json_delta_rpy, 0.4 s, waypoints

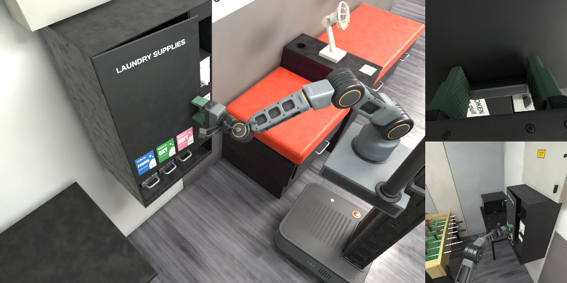R 619 429 1157, 100 5 0, 0 0 100, 66. Camera 98 999 1898, 40 -50 -77, -78 -62 0

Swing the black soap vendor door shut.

{"arm": {"position": {"x": 31.5, "y": -4.0, "z": -1.1}, "rotation": {"roll": -0.4, "pitch": 0.0, "yaw": -1.9}, "grip": 0.59}}
